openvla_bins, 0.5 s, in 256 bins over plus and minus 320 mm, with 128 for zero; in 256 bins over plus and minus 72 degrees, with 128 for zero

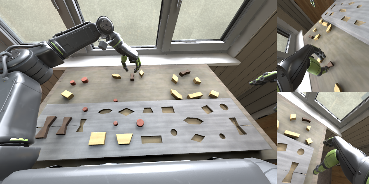R 458 9 333, 0 62 79, 12 -78 61, 96, tips 15 -12 123, 21 106 124, 4 106 125, -13 107 122, -28 104 102. L -40 -126 520, -1 63 78, -100 -5 4, 32, tips 15 -23 124, 23 -70 126, 6 -70 125, -10 -40 66, -21 -39 59. Base. Head -2 51. Camera 426, 0 -63 -78

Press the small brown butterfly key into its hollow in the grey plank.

128 128 128 128 128 128 255 128 128 128 128 128 128 128 128 128 128 128 128 128 128 128 128 130 139 128 124 123 84 128 128 128 128 128 128 128 128 128 128 128 128 128 128 128 128 128 128 128 128
